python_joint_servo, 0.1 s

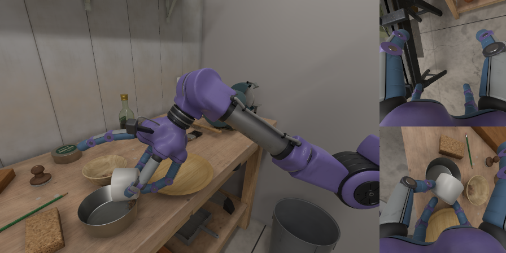R joints 31 -4 91 43 -106 114, 762 -171 104, 55 23 -80, 26 -96 -9, 68, tips 0 -38 179, 140 0 161, -1 50 181, -32 0 179. L joints 16 109 134 -115 92 -66, 466 414 332, 41 15 -90, 15 -98 -9, 195, tips 0 110 179, 110 0 179, 0 -110 179, -110 0 179. Camera 565 177 402, 16 -91 -38, -98 -18 1
right.servo_j([0.541, -0.067, 1.588, 0.748, -1.850, 1.983])
right.gripper.move(0.068)
right.move_thumb(0.000, -0.038, 0.179)
right.move_index(0.140, 0.000, 0.161)
right.move_middle(-0.001, 0.050, 0.181)
right.move_ring(-0.032, 0.000, 0.179)
left.servo_j([0.288, 1.905, 2.332, -2.011, 1.608, -1.160])
left.gripper.move(0.195)
left.move_thumb(0.000, 0.110, 0.179)
left.move_index(0.110, 0.000, 0.179)
left.move_middle(0.000, -0.110, 0.179)
left.move_ring(-0.110, 0.000, 0.179)

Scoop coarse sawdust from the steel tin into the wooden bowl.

right.servo_j([0.624, 0.006, 1.504, 0.788, -1.855, 1.845])
right.gripper.move(0.053)
right.move_thumb(0.000, -0.024, 0.174)
right.move_index(0.140, 0.000, 0.160)
right.move_middle(-0.001, 0.030, 0.175)
right.move_ring(-0.032, 0.000, 0.178)
left.servo_j([0.291, 1.895, 2.333, -2.021, 1.619, -1.165])
